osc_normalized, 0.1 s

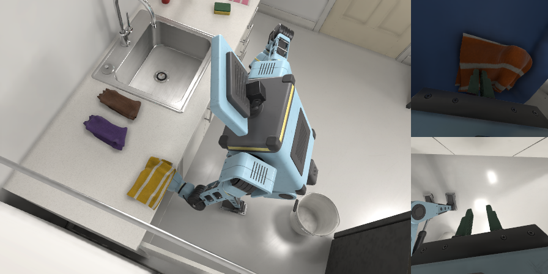R 171 -414 555, 1 1 -100, 17 -99 -1, 30. L 614 206 549, 40 -12 -91, 91 -9 41, 6. Base. Camera 199 672 2173, 7 -43 -90, -95 -31 7

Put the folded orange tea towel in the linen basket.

[0.000, 0.000, 0.000, 0.000, 0.000, 0.000, 0.45, -0.019, 0.001, -0.001, 0.000, 0.014, 0.000, 0.85, 0.000, 0.000, 0.000]
